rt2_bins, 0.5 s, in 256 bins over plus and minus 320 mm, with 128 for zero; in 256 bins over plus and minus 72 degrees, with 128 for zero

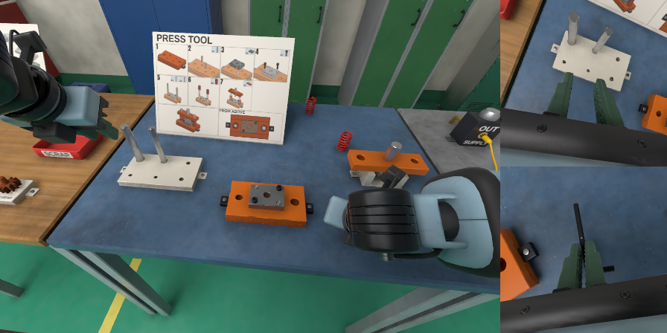R 462 -169 42, 51 -18 -84, -32 -95 1, 6. L 493 323 206, 54 8 -84, 15 -99 0, 28. Base. Head 7 46. Camera 196 10 457, 69 8 -72, 12 -99 0

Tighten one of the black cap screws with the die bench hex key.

0 126 135 141 136 154 202 255 128 128 128 128 128 128 191 128 128 128 128 128
